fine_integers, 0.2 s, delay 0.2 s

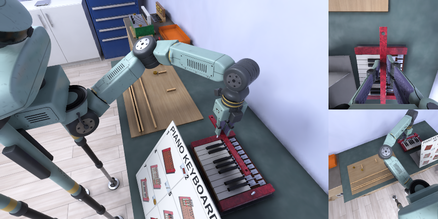R 723 -195 119, 0 1 -100, 100 0 0, 15. Base. Camera 436 -501 641, 16 66 -73, 96 -28 -4
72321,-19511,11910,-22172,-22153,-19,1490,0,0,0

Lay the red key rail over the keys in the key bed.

72948,-24712,10376,-22240,-22201,-40,0,-22,2,1
